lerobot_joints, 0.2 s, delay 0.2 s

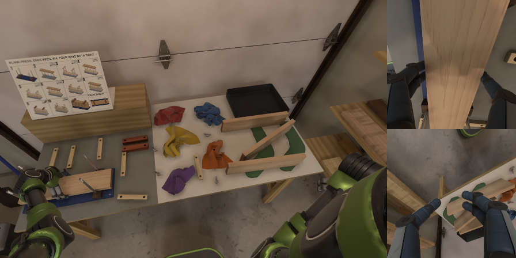R joints 59 -4 131 -23 -97 -129, 257 -549 292, 20 0 -98, 42 91 9, 40, tips 0 -29 146, 12 28 146, -12 28 147. L joints 39 28 46 34 -47 125, 566 547 54, -1 -3 -100, 100 2 -1, 95, tips 0 61 146, 12 -51 147, -12 -52 147. Torso joints 779. Base. Camera 108 -12 977, 60 -11 -79, -18 -98 0
{"right_j1.pos": 59.3, "right_j2.pos": -4.2, "right_j3.pos": 130.6, "right_j4.pos": -23.1, "right_j5.pos": -97.0, "right_j6.pos": -129.3, "right_grip.pos": 32, "right_thumb_x.pos": 0.0, "right_thumb_y.pos": -29.2, "right_thumb_z.pos": 145.8, "right_index_x.pos": 11.5, "right_index_y.pos": 27.6, "right_index_z.pos": 146.4, "right_middle_x.pos": -11.5, "right_middle_y.pos": 27.9, "right_middle_z.pos": 146.8, "left_j1.pos": 38.7, "left_j2.pos": 28.2, "left_j3.pos": 46.1, "left_j4.pos": 33.9, "left_j5.pos": -47.0, "left_j6.pos": 125.4, "left_grip.pos": 76, "left_thumb_x.pos": 0.0, "left_thumb_y.pos": 60.9, "left_thumb_z.pos": 145.7, "left_index_x.pos": 11.5, "left_index_y.pos": -51.5, "left_index_z.pos": 146.8, "left_middle_x.pos": -11.5, "left_middle_y.pos": -51.7, "left_middle_z.pos": 146.9, "t1.pos": 778.8, "forward.pos": 0.0, "left.pos": 0.0, "turn_left.pos": 0.0}

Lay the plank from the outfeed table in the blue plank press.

{"right_j1.pos": 59.3, "right_j2.pos": -4.1, "right_j3.pos": 130.5, "right_j4.pos": -23.2, "right_j5.pos": -97.0, "right_j6.pos": -129.3, "right_grip.pos": 31, "right_thumb_x.pos": 0.0, "right_thumb_y.pos": -29.2, "right_thumb_z.pos": 145.8, "right_index_x.pos": 11.5, "right_index_y.pos": 27.2, "right_index_z.pos": 146.4, "right_middle_x.pos": -11.5, "right_middle_y.pos": 27.7, "right_middle_z.pos": 146.8, "left_j1.pos": 38.7, "left_j2.pos": 28.2, "left_j3.pos": 46.2, "left_j4.pos": 34.0, "left_j5.pos": -47.0, "left_j6.pos": 125.5, "left_grip.pos": 89, "left_thumb_x.pos": 0.0, "left_thumb_y.pos": 69.7, "left_thumb_z.pos": 146.4, "left_index_x.pos": 11.5, "left_index_y.pos": -64.1, "left_index_z.pos": 146.8, "left_middle_x.pos": -11.5, "left_middle_y.pos": -64.3, "left_middle_z.pos": 146.9, "t1.pos": 778.9, "forward.pos": -0.3, "left.pos": 0.2, "turn_left.pos": 0.0}
